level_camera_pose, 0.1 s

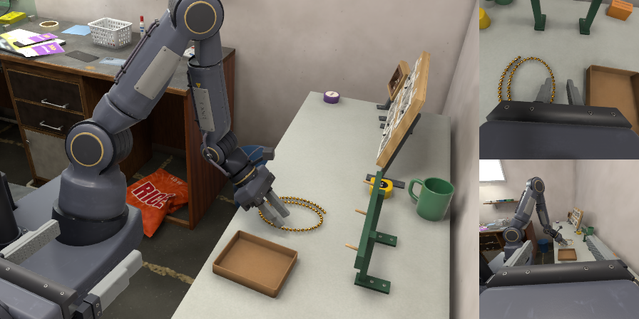R -161 377 382, 44 7 90, 90 -4 -44, 110. L 118 712 831, 67 69 -28, -38 -1 -92, 30. Camera 757, 2 55 83, 100 -3 0
R460594345544507590590496456110 L529678458567569472462499408030

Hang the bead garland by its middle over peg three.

L534681459567569472462500408030
